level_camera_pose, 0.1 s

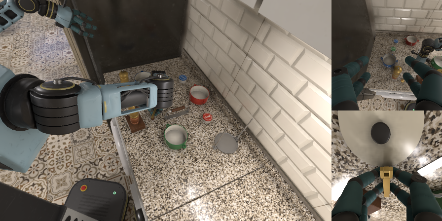R -18 786 594, -5 98 -18, 95 0 -30, 4, tips 19 -11 131, 19 10 131, -19 10 131, -19 -11 131. L -312 401 758, 72 58 37, 46 0 -89, 67, tips 19 42 131, 19 -42 131, -19 -42 131, -19 42 131. Base. Camera 813, 4 79 61, 100 -5 0
R496696399495598482595500470004t500500500i500500500m500500500r500500500 L422600439572558537546500411067t500500500i500500500m500500500r500500500 B500500500

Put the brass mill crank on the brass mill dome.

R495696399495598482595500470005m500501500 L422600439572558537546500411068
